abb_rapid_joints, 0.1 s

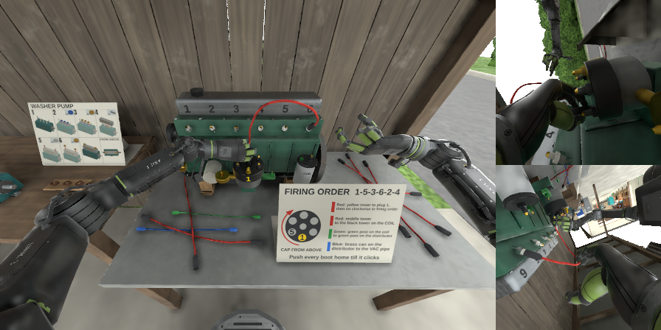R joints 43 62 -29 79 -20 68 -19, 550 -309 440, 73 55 40, -46 83 -30, 68, tips 15 5 124, 23 88 125, 6 89 125, -10 40 66, -21 39 59. L joints 68 32 -70 78 -47 35 47, 617 -3 295, 75 -54 -39, 52 84 -16, 12, tips 11 -32 124, 29 -55 125, 4 -62 125, -10 -43 56, -22 -42 51. Torso joints 399. Base. Head 0 41. Camera 105 -3 675, 75 0 -66, 0 -100 0
T_ROB_R: MoveAbsJ [43.0,62.4,-28.9,78.8,-20.0,68.2,-18.8], vmax, fine, tool0;
T_ROB_R: g_MoveTo 68.5;
T_ROB_R: Set_thumb [14.8,4.8,123.9];
T_ROB_R: Set_index [23.4,88.2,125.4];
T_ROB_R: Set_middle [6.5,88.5,125.1];
T_ROB_R: Set_ring [-10.0,40.2,66.0];
T_ROB_R: Set_little [-21.1,39.2,59.3];
T_ROB_L: MoveAbsJ [67.6,32.1,-69.8,77.8,-47.2,34.7,46.6], vmax, fine, tool0;
T_ROB_L: g_MoveTo 11.6;
T_ROB_L: Set_thumb [11.1,-32.0,124.4];
T_ROB_L: Set_index [29.0,-55.3,124.6];
T_ROB_L: Set_middle [4.3,-61.9,125.1];
T_ROB_L: Set_ring [-10.0,-42.7,56.0];
T_ROB_L: Set_little [-22.1,-42.1,51.1];
Set_torso [398.5];
Set_base [0.0,0.0,0.0];
Set_head [0.0,41.3];

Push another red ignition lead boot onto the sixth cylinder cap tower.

T_ROB_R: MoveAbsJ [43.4,62.2,-29.1,78.5,-20.3,68.2,-18.7], vmax, fine, tool0;
T_ROB_R: g_MoveTo 68.4;
T_ROB_R: Set_thumb [14.5,4.5,123.7];
T_ROB_R: Set_index [22.5,87.8,125.1];
T_ROB_R: Set_middle [6.5,88.4,125.2];
T_ROB_R: Set_ring [-10.1,40.2,65.6];
T_ROB_R: Set_little [-21.6,39.5,59.7];
T_ROB_L: MoveAbsJ [66.0,31.6,-69.6,76.6,-47.2,35.5,44.6], vmax, fine, tool0;
T_ROB_L: g_MoveTo 0.0;
T_ROB_L: Set_thumb [19.3,-70.0,105.5];
T_ROB_L: Set_index [20.3,-41.3,117.6];
T_ROB_L: Set_middle [5.2,-44.8,117.1];
T_ROB_L: Set_ring [-10.0,-42.7,56.1];
T_ROB_L: Set_little [-21.8,-42.1,51.1];
Set_base [-0.1,0.0,0.0];
